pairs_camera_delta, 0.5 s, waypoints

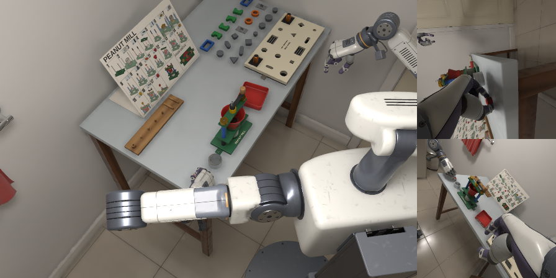R 446 -243 1317, 1 53 85, -99 -10 8, 19, tips 15 25 124, 15 75 128, 6 43 74, -10 40 66, -22 39 59. L -47 138 1393, -42 -28 86, -85 46 -26, 5, tips 16 -35 124, 15 -65 125, 6 -45 64, -10 -43 57, -22 -41 52. Base. Camera 1268, -2 -53 -85

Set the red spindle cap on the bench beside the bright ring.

R: position x=+1 y=+0 z=+0 rotation rx=+0.0 ry=+0.3 rz=+0.2 thumb thumb_x=+0 thumb_y=-1 thumb_z=+0 index index_x=+0 index_y=+0 index_z=+0 middle middle_x=+0 middle_y=+0 middle_z=+0 ring ring_x=+0 ring_y=+0 ring_z=+0 little little_x=+0 little_y=+0 little_z=+0 | L: position x=+0 y=-1 z=-1 grip=+15 thumb thumb_x=+0 thumb_y=+12 thumb_z=+0 index index_x=+0 index_y=-6 index_z=+0 middle middle_x=+0 middle_y=+1 middle_z=+4 ring ring_x=+0 ring_y=+1 ring_z=+3 little little_x=+0 little_y=+0 little_z=+2 | base forward=+0 left=+0 turn_left=+0.0
